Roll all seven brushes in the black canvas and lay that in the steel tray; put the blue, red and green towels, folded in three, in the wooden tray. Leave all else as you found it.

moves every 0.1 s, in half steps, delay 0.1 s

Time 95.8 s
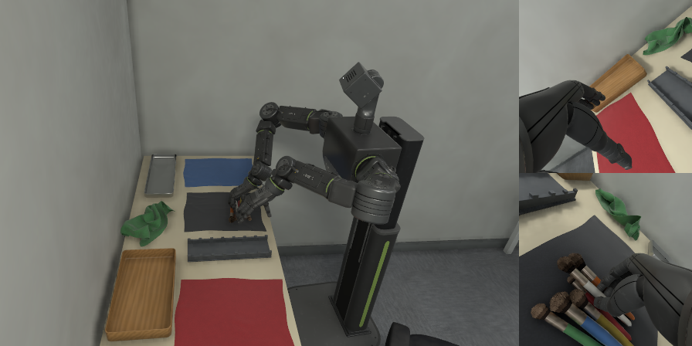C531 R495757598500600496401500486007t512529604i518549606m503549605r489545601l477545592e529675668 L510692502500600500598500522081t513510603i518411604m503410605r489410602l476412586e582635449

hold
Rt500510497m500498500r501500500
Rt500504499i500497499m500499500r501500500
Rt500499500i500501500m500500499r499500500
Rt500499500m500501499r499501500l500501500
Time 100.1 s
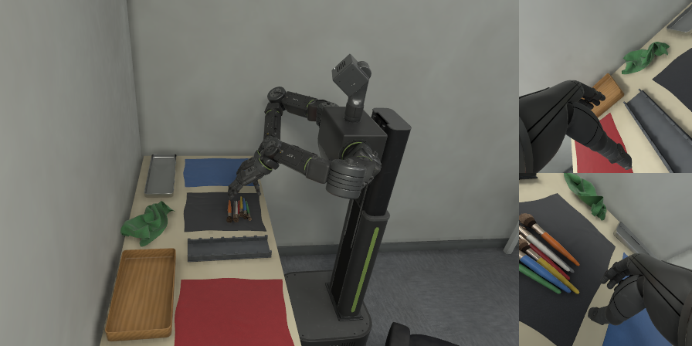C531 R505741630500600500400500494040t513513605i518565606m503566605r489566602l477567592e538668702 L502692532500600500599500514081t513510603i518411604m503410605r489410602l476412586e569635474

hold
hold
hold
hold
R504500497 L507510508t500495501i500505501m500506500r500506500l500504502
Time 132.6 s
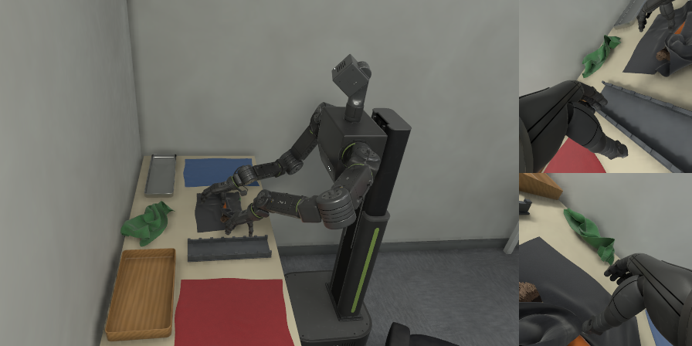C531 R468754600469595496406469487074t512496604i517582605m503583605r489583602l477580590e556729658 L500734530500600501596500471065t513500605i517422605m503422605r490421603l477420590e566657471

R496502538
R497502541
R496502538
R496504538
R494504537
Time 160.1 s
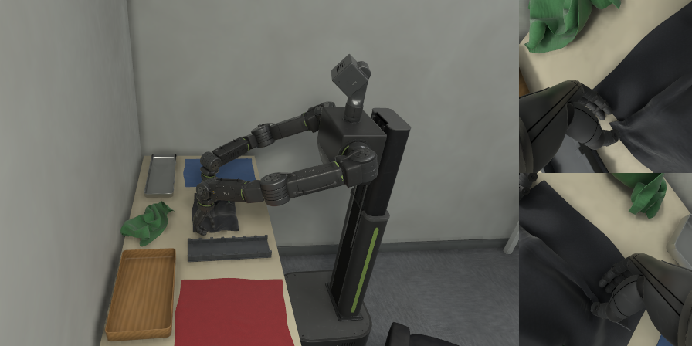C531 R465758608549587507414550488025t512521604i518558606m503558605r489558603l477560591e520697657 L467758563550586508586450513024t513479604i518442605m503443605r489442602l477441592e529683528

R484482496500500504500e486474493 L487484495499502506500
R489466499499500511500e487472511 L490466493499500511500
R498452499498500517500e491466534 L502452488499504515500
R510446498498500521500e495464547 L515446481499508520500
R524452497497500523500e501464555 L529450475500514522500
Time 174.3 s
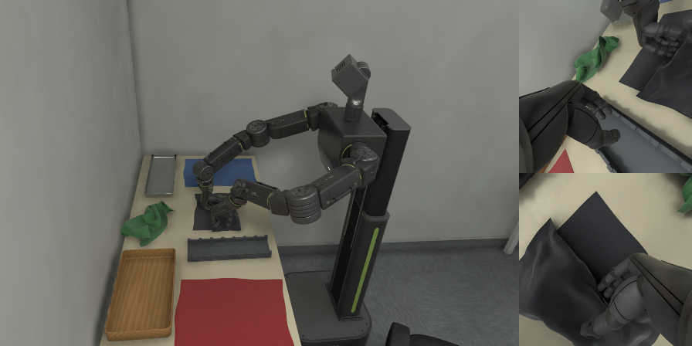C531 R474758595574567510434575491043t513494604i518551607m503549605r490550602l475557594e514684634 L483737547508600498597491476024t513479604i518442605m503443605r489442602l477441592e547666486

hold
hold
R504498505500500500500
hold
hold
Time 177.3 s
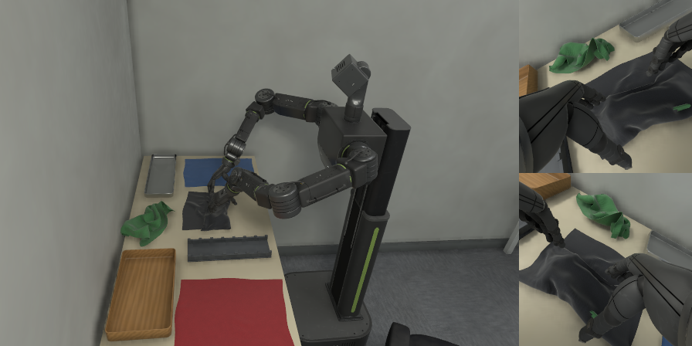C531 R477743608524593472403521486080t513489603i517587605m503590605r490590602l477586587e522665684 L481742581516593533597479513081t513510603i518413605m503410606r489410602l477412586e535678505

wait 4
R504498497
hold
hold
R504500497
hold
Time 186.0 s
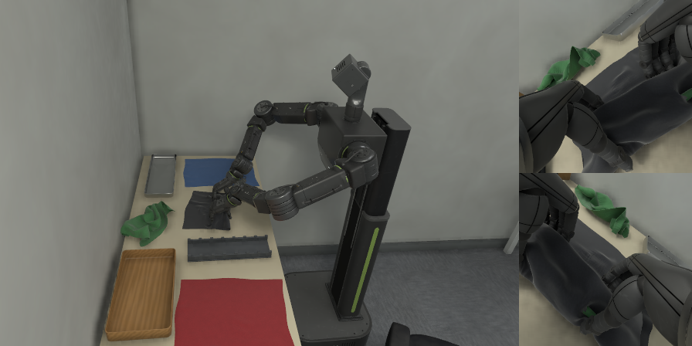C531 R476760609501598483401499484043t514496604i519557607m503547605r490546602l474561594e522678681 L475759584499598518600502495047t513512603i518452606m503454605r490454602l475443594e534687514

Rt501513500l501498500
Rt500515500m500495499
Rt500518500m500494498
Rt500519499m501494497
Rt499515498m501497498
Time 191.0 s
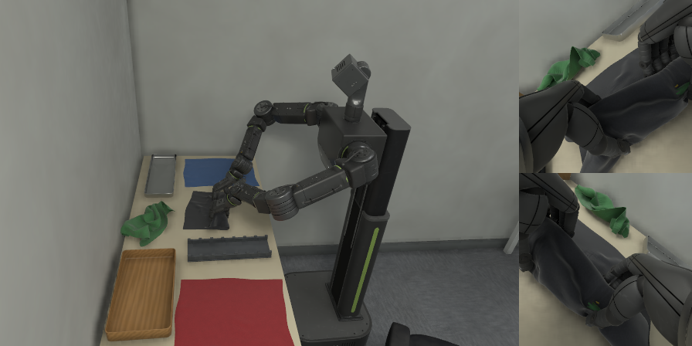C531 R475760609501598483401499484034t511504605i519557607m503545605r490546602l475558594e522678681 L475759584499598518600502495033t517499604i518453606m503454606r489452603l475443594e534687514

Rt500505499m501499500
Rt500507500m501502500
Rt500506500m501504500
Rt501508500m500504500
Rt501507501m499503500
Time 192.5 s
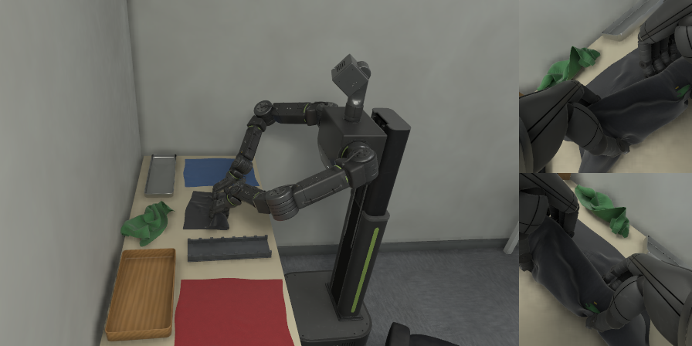C531 R475760609501598483401499484033t511504604i519557607m503543605r490546602l475558594e522678681 L475759584499598518600502495032t517498604i517453606m503454606r489452603l475443594e534687514

Rt501507500m501504500
Rt501507500m501504500
Rt501506501m500504500
Rm499501501
Rm499497501
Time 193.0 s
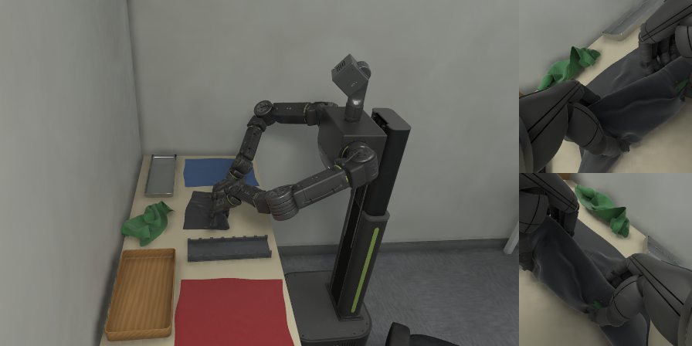C531 R476760609501598483401499484029t511511605i519557607m504549605r490546602l475558594e522678681 L475759584499598518600502495031t517497604i517453606m503454605r489453603l475443594e534687514

Rt501498500m499496500
Rt500494500m499496500
Rt500491499m500495498
Rm500494498
Rt500500499m501495497
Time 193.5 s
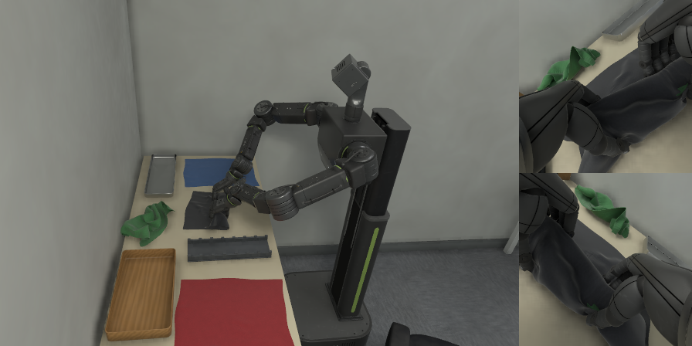C531 R475760609501598483401499484034t511505605i519557607m503545605r490546602l475558594e522678681 L475759584499598518600502495031t516497604i517453606m503454605r489453603l475443594e534687514

Rt500505500m501498498
Rm501502500
Rt500507500m501504500
Rt500507500m501505501
Rt501506501m500505502
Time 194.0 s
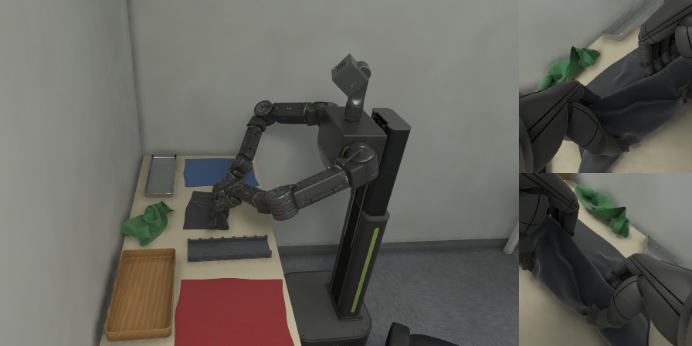C531 R476760609501598483401499484031t511508605i519557607m504546604r490546602l475558594e522678681 L475759584499598518600502495031t516497604i517453606m503454605r489453603l475443594e534687514

Rt501505501m499503502
Rm499499501
Rt500498500m499496500
Rt500493500
Rt499490499m500494498
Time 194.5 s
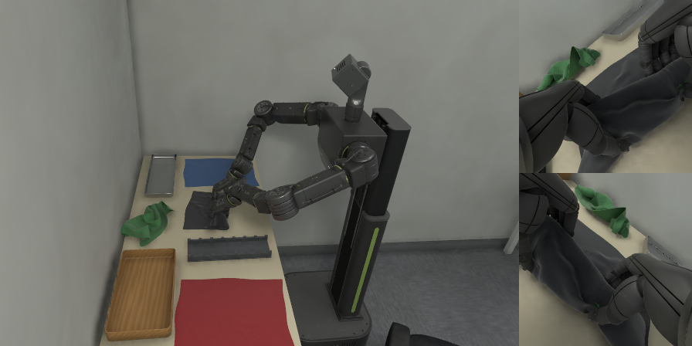C531 R475760609501598483401499484029t511510605i519557607m503548607r490546602l475558594e522678681 L475759584499598518600502495031t516497604i517453606m503454605r490453602l475443594e534687514

Rm500494497
Rt500500499
Rt500505500m500499499
Rm501502500
Rt501507500m501504500
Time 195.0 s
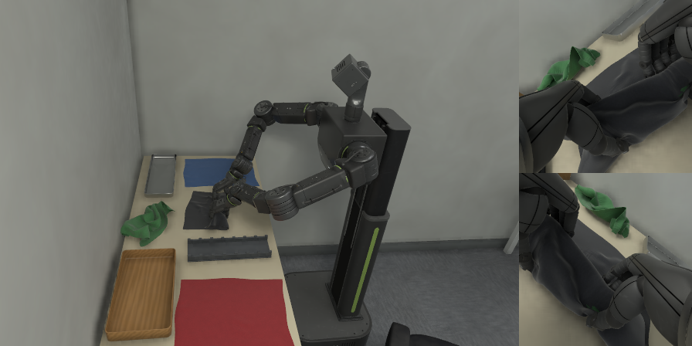C531 R475760609501598483401499484032t511505605i519557607m503543604r490546602l475558594e522678681 L475759584499598518600502495030t516497604i517454605m503454605r490453602l475443594e534687514

Rt501507500m501504500
R504498500m500503501l500501500 L505500498
R508500502501498503500t501503501m500500501 L511502501501498503500
R512500504500496504500m499498500 L518502505502496505500
R515502506t501500500m499498500 L521504507501494507500
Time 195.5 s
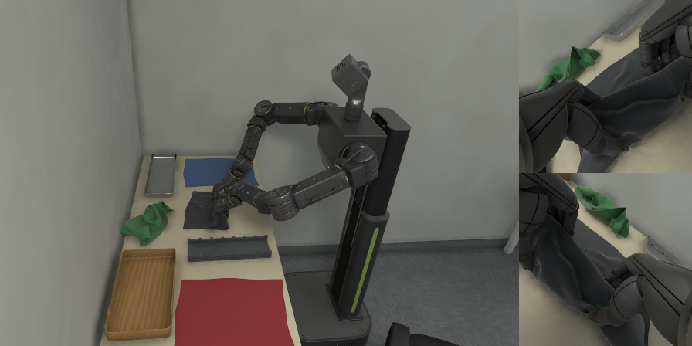C531 R476760610501599483401498484029t511511605i519557607m504548606r490546602l475558594e523679682 L476759584498598518600503496030t516496604i517453606m503454605r490453602l475443594e534687514

R517502507499496502500t500495500m499498500 L524504506501494507500
R517502507499496502500t500492499m500497500 L524504506501494507500
R517502507499496502500t499492499 L524506506501494507500
R517502507500496504500t499499499m501497499 L523506508499494506500
R515502506499496502500t500503500 L521506507499496506500
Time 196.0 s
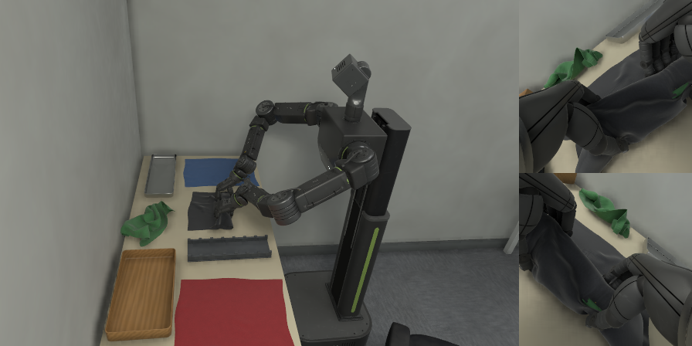C531 R479760611499598482402496481035t511503605i519557607m503545606r490546602l475558594e525679685 L480760586492598518600508500030t516496604i518453606m503454605r490453602l475443594e536690513

Rt500505500
R504500500500498500500m501500499 Lt499496501
Rt500503500m500501499 Lt497495501
Rt500503501m500501500
Rt500504501m499501501
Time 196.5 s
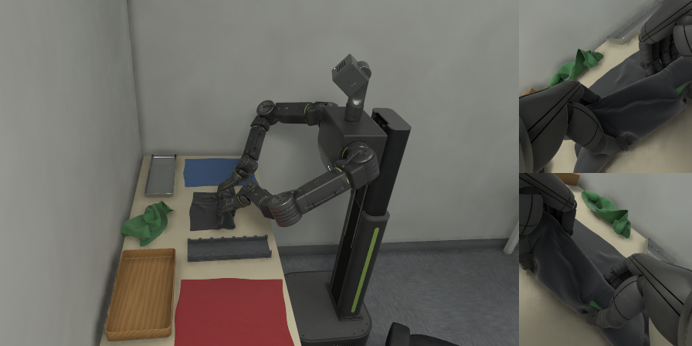C531 R481760612499598482402495479032t511507604i519557607m504546604r490546602l475558594e526680686 L482760586489598517599511501030t515496605i518453606m503454606r490453602l475443594e537692513

Rt500504501m499500501 Lt500489500i500503500
Rt500502500m499498500 Lt500488500
Rt500501500 Li500504499
Rt500498500m501497500 Lt499488499i500503499
Li500502499
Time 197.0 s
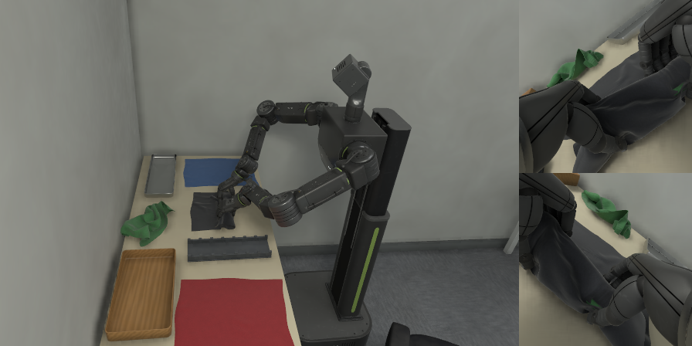C531 R481760612499598482402495479031t511508605i519557607m502546605r490546602l475558594e526680686 L482760586489598517599511501029t515494605i518452606m503453606r489452603l475443594e537692513

hold
Rt500501499m500501499 Lt500489500
Rm500502500
Rm499502500
Rt500502499
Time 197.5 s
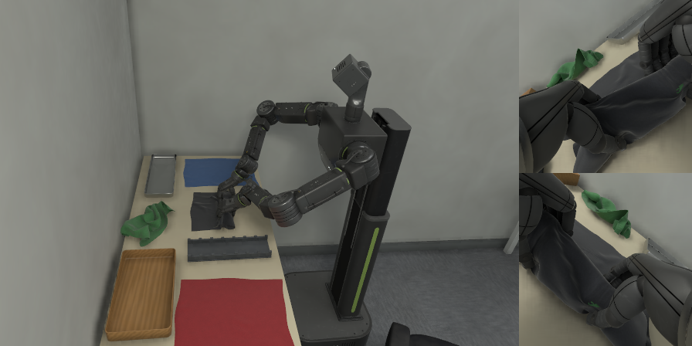C531 R481760612499598482402495479032t511507605i519557607m503546605r490546602l475558594e526680686 L482760586489598517599511501028t514493605i518451606m503453606r489452603l475443594e537692513

Rt500502500
Rm500499500
Rt501504501m501498500
Rm501497499
Rt501505501m501496499
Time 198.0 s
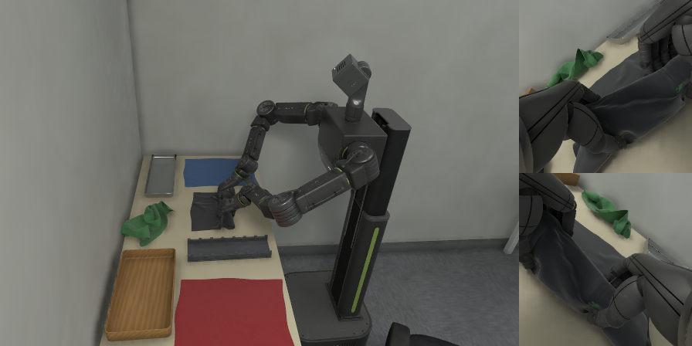C531 R481760612499598482402495479031t512508605i519557607m503547606r490546602l475558594e526680686 L482760586489598517599511501028t514493605i518451606m503453606r489452603l475443594e537692513

Rt501507500m501496498
Rt501509500
Rt501509500m500496498
hold
hold
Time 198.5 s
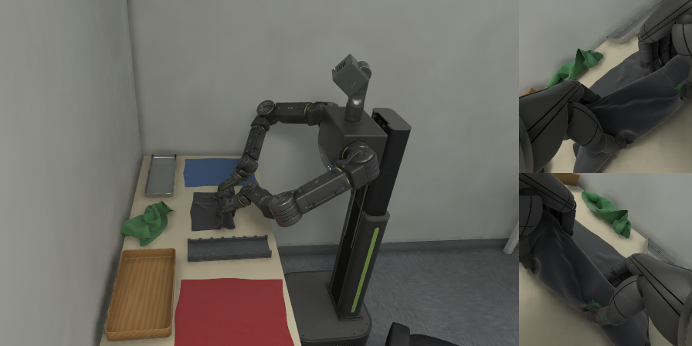C531 R481760612499598482402495479029t512510605i519557607m504546606r490546602l475558594e526680686 L482760586489598517599511501028t514493605i518451606m503453606r489452603l475443594e537692513

hold
hold
hold
hold
hold
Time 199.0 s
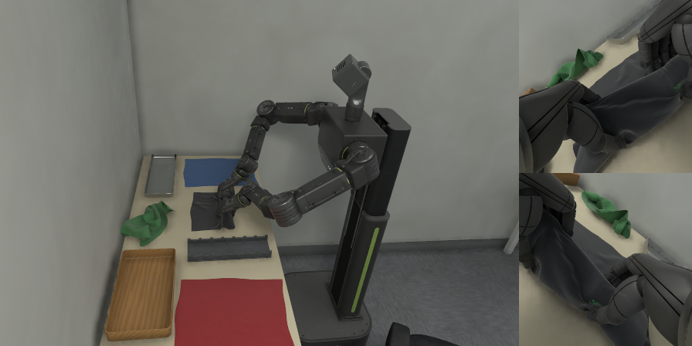C531 R481760612499598482402495479028t512511605i519557607m504547606r490546602l475558594e526680686 L482760586489598517599511501028t514492605i518451606m503453606r489452603l475443594e537692513

hold
hold
hold
hold
hold
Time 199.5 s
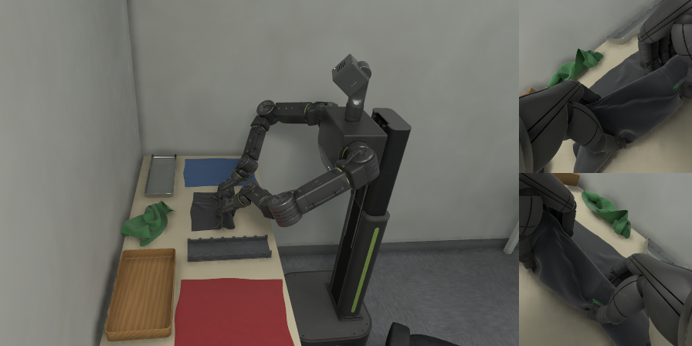C531 R481760612499598482402495479027t512512605i519557607m504546606r490546602l475558594e526680686 L482760586489598517599511501028t514492605i518451606m503453606r489452603l475443594e537692513

hold
hold
hold
hold
hold
hold
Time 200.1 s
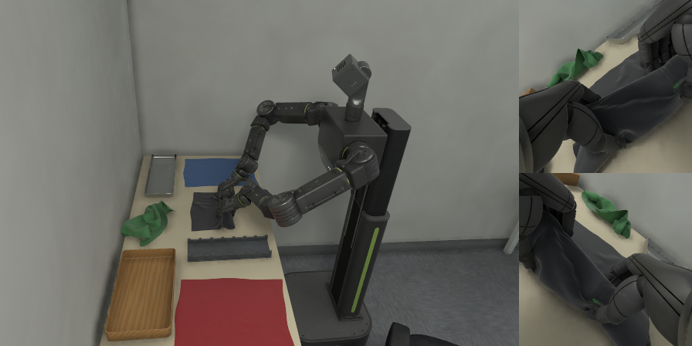C531 R481760612499598482402495479027t512512605i519557607m504546606r490546602l475558594e526680686 L482760586489598517599511501028t514492605i518451606m503453606r489452603l475443594e537692513

hold
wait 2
R503500499499500497500 L504504502500498496500
R504500500501500494500 L506504501502498492500
R506500501500500491500e490484493 L508504502503498490500
R506500501501500489500 L510504503502500488500e494490503
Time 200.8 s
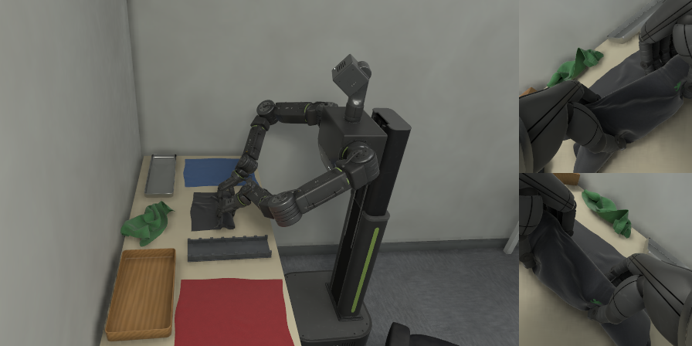C531 R481760612500598482402496479026t513513605i519557607m504547606r490546602l475558594e526679686 L482760586491598517600509502028t514492605i518451606m503452606r489452603l475443594e537692513

R506500501501502489500m500499500 L510504503502500488500e493490505
R508500502501502489500m499500500 L510504503502500488500
R508498502503500490500m499501500 L510504503502498488500
R508498502501500489500m499501500 L510504503502498488500
R506498501501500489500 L510502503502498488500
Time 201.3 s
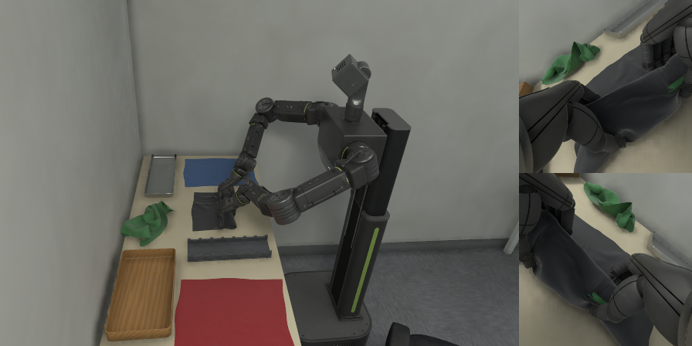C531 R482760612508598483402504480022t513517605i519557607m503546605r490546602l475558594e524676685 L484759587499598519600501503027t514491605i518451606m503452606r489451603l475443594e536690513

R506498501501500489500m501501500 L510502503502498488500i500502499
R507498499501500489500m501500500 L508502502502500488500
R507498499501500489500m501498500 L508502502502500488500
R506498501503500490500 L508502502502498488500
R506498501503500490500 L508500502502498488500
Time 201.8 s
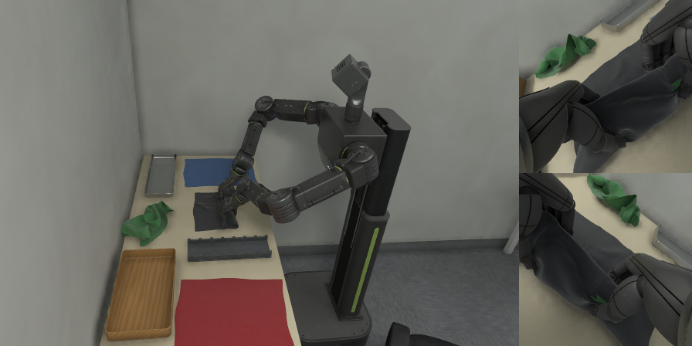C531 R484760612516597484403513480022t513517605i519557607m504547605r490546602l475558594e523673684 L485760587507598521600492504027t514491605i518451606m503452606r489452603l475443594e535689514

R506500501501500489500m500497500 L509500500504498488500
R506498501500500491500m500497499 L509500500504500488500
R506498501500500491500 L508500502504500488500
R508498502501500489500m499500499 L508498502502498488500
R509498500501500489500m499502500 L508498502501498489500
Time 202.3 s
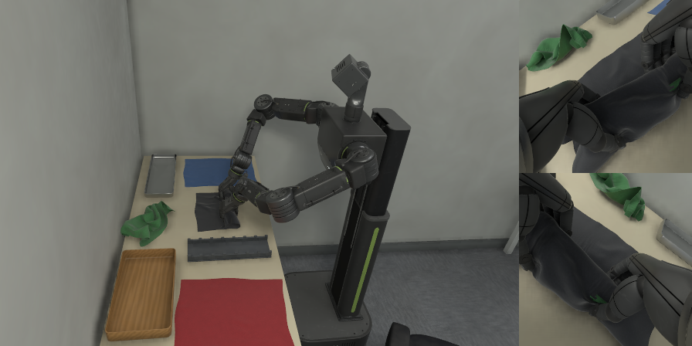C531 R485760613523596485404520480021t513517605i519557607m504545606r490546602l475558594e522671683 L487760588516596523598483504027t515491605i518451606m503452606r489452603l475443594e535688514

R507498499501500489500m499502500 L508498502501498489500
R506498501503500490500m500502500 L506498501501498489500
R506498501503500490500m501500499 L507498499504498488500e495492504
R508498502501500489500m501499499 L509498500504498488500i500503499
R508498502501502489500 L509498500504500488500
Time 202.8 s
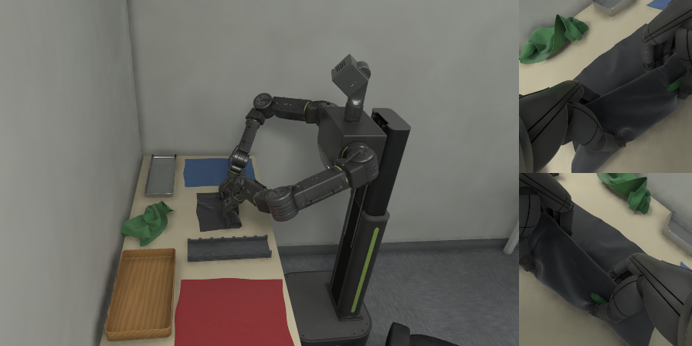C531 R486760613531594486406528480022t513517605i519557607m503548605r490546602l475558594e521669682 L488760588524594524596474506027t515491605i518450606m503452606r489452603l475443594e534687515

R509498500501500489500m500498500 L508498502501500489500
R507498499501500489500 L506496501501500489500
R507500499501500489500m500498500 L508496502501498489500
R506500501502500492500m500498500 L506498501502498488500
R508498502502500492500m500497500 L508498502504498488500
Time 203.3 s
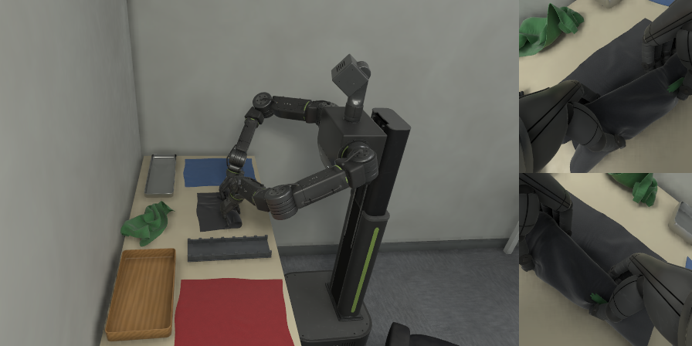C531 R488760614539591486409536481022t513517605i519557607m503546605r490546602l475558594e520668680 L490759589532591526594465506027t515490605i519450606m503452606r489452603l475443594e533687515

R508498502501500489500 L509498500503498490500
R509498500501500489500m500498499 L509498500503498490500
R507498499501500489500m500499499 L507498499501498489500
R507498499501500489500m500501500 L507498499501500489500
R506498501m500502500 L507498499501500489500
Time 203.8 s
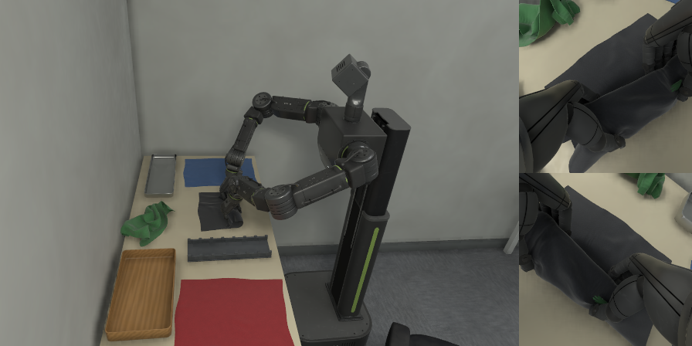C531 R489759614546588487412543481022t513517605i519557607m503545606r490546602l475558594e519668680 L492759589539587528590457506026t514490605i519450606m503452606r489452603l475443594e533687516

R506500501501500494500m500502500e494494490
Re497498494
R503498499m500499499
hold
hold
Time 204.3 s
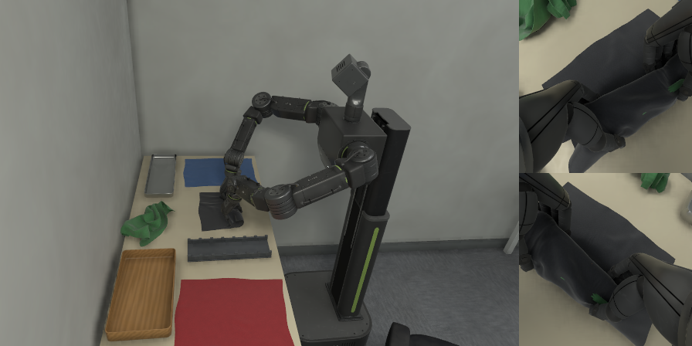C531 R490759614550586488414547481022t513517605i519557607m503547606r490546602l475558594e519667679 L492759589544585529588453506026t514490605i519450606m503452606r489452603l475443594e533687517

R504498500501502498500m500498500 L504498500502498496500
R504498500501502494500 L506498501502498492500
R506498501502502492500m501498500 L506498501503498490500
R507498499501500489500m501497499 L506498501503498490500
R507498499501500489500 L507498499503498490500
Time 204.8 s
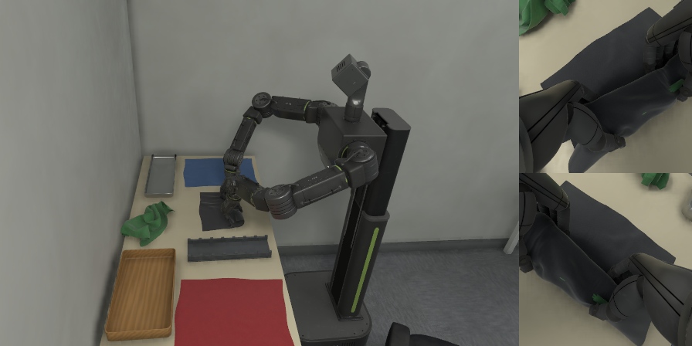C531 R490759615552584488415550482022t513517605i519557607m503546606r490546602l475558594e519668679 L493759590546583530586450506026t514490605i519450606m503452606r489452603l475443594e533687517

R507498499501500489500 L507498499503496490500
R506498501501502489500 L506496501503496490500
R506498501501502489500m499498499 L506496501501498489500
R508498502502502488500m499499499 L508498502501498489500
R508498502501500489500m499500499 L509498500501498489500
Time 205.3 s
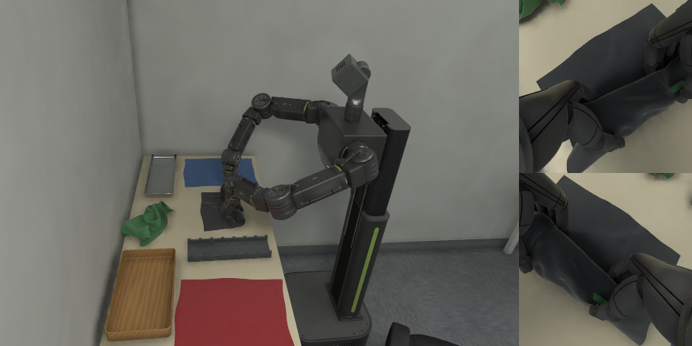C531 R491759615559580488419557483022t513517605i519557607m504545605r490546602l475558594e519669678 L494758590552579533582443507026t514490605i519450606m503452606r489452603l475443594e533688518

R506498501501502489500 L509498500504498488500
R506498501503502490500 L507498499504498488500
R507498499503502490500m501500500 L507498499503496490500
R506498501501500489500m501499501 L507498499503496490500
R506498501501500489500m501498500 L507498499503498490500
